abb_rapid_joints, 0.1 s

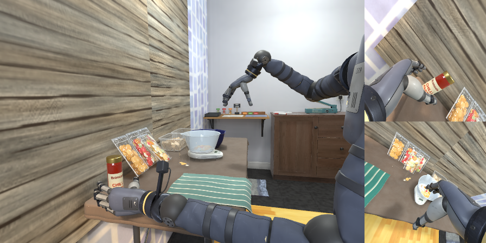R joints 52 73 -26 119 -109 89 -145, 485 -358 293, 0 0 -100, 100 0 0, 96, tips 15 -12 123, 21 106 124, 4 106 125, -13 107 122, -28 104 102. L joints 17 5 -4 75 29 -2 67, 714 198 85, 77 -64 0, -64 -77 0, 89, tips 15 5 125, 21 -98 126, 4 -99 126, -12 -99 122, -28 -99 105. Torso joints 608. Camera 257 674 337, 45 -89 -12, -90 -44 -3
T_ROB_R: MoveAbsJ [52.2,72.8,-26.1,119.3,-109.4,89.4,-144.5], vmax, fine, tool0;
T_ROB_R: g_MoveTo 96.0;
T_ROB_R: Set_thumb [14.9,-12.0,123.1];
T_ROB_R: Set_index [21.1,105.6,124.2];
T_ROB_R: Set_middle [4.0,106.3,125.3];
T_ROB_R: Set_ring [-12.5,106.7,121.6];
T_ROB_R: Set_little [-28.1,104.3,102.2];
T_ROB_L: MoveAbsJ [17.4,5.2,-3.8,74.7,29.2,-1.8,67.0], vmax, fine, tool0;
T_ROB_L: g_MoveTo 88.5;
T_ROB_L: Set_thumb [15.2,5.0,124.7];
T_ROB_L: Set_index [21.0,-98.0,125.9];
T_ROB_L: Set_middle [4.1,-99.1,125.5];
T_ROB_L: Set_ring [-12.4,-99.4,121.6];
T_ROB_L: Set_little [-28.2,-99.4,105.0];
Set_torso [607.8];

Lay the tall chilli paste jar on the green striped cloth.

T_ROB_L: MoveAbsJ [20.5,3.2,-4.1,70.4,28.5,-0.6,66.1], vmax, fine, tool0;
T_ROB_L: g_MoveTo 82.4;
T_ROB_L: Set_thumb [15.2,1.3,124.7];
T_ROB_L: Set_index [21.0,-94.8,125.8];
T_ROB_L: Set_middle [4.1,-95.3,125.5];
T_ROB_L: Set_ring [-12.5,-94.5,121.6];
T_ROB_L: Set_little [-28.2,-98.3,106.0];
